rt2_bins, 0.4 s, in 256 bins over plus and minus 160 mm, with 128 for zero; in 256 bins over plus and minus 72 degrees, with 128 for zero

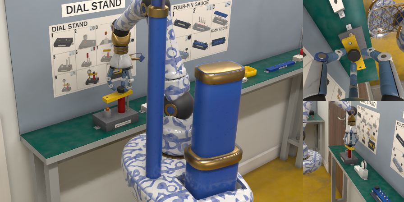R 453 47 157, -1 0 -100, -80 60 1, 42, tips 0 -29 147, 25 15 146, -25 14 147. Base. Camera -1149 717 895, 81 -41 -42, -44 -90 2

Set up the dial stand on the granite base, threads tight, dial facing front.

0 128 128 126 128 128 153 180 128 128 128 128 128 128 128 128 128 128 128 128
